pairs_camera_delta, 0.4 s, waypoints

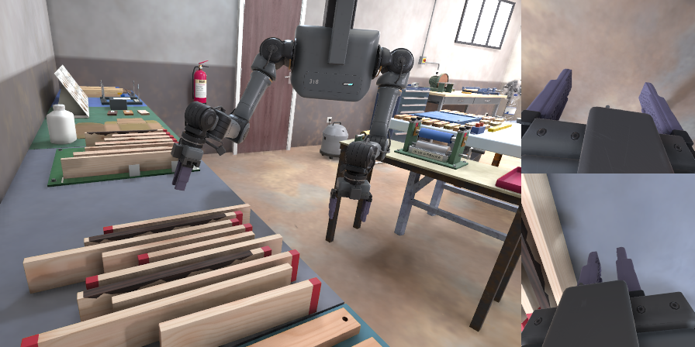R -240 30 905, -34 92 20, -46 -35 82, 24. L 283 137 1006, -7 93 35, -100 -9 4, 94. Base. Camera 489, 7 -93 -35

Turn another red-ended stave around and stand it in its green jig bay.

R: position x=+33 y=+51 z=-71 rotation rx=+7.0 ry=+5.1 rz=-12.0 | L: position x=+0 y=+0 z=+0 rotation rx=+0.1 ry=+0.0 rz=+0.1 | base forward=+0 left=+0 turn_left=+0.0
